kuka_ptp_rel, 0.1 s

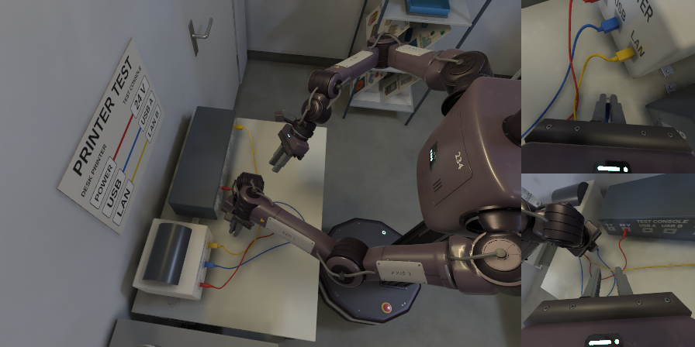R joints 47 51 -53 116 -55 -24 -67, 520 -72 182, 47 50 -73, 38 -86 -34, 26. L joints 48 1 -37 49 -57 -89 -34, 624 111 38, 21 40 -89, 89 -46 0, 8. Torso joints 809. Base. Camera 491 409 1027, 7 -47 -88, -99 -15 0

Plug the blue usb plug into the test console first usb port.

R: PTP_REL {A1 0.18, A2 -1.69, A3 -0.33, A4 -1.59, A5 0.22, A6 0.36, A7 -0.15}
L: PTP_REL {A1 -0.71, A2 -0.73, A3 4.01, A4 2.06, A5 -2.59, A6 -3.76, A7 0.06}
L: GRIP(0.2)
